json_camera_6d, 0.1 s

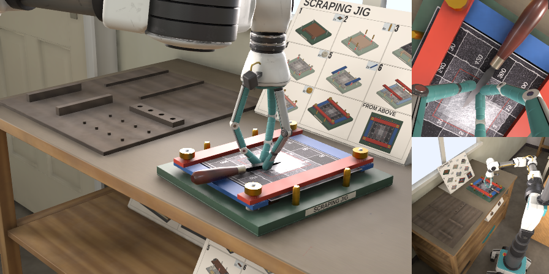R 98 44 1166, -2 94 35, -60 -29 74, 6, tips 0 -14 199, 2 5 198, -8 4 199. Base. Camera 508, 0 -93 -36
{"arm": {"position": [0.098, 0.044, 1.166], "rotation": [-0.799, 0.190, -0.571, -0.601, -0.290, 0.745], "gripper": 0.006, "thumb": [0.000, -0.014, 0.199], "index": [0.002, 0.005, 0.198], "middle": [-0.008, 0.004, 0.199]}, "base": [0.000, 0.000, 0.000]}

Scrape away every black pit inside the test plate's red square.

{"arm": {"position": [0.074, 0.038, 1.193], "rotation": [-0.623, 0.247, -0.742, -0.782, -0.221, 0.582], "gripper": 0.000, "thumb": [0.000, -0.006, 0.198], "index": [-0.003, -0.001, 0.196], "middle": [-0.002, 0.002, 0.197]}, "base": [0.000, 0.000, -0.001]}
